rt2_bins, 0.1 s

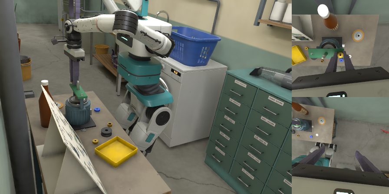R 340 -279 1206, 0 0 -100, 0 -100 0, 128. L 435 92 963, 0 0 -100, 16 -99 0, 24. Base. Camera 699 1192 1432, -47 -77 -43, -87 48 11

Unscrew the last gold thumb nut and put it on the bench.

0 128 128 128 128 128 128 0 128 128 128 128 129 168 255 128 128 128
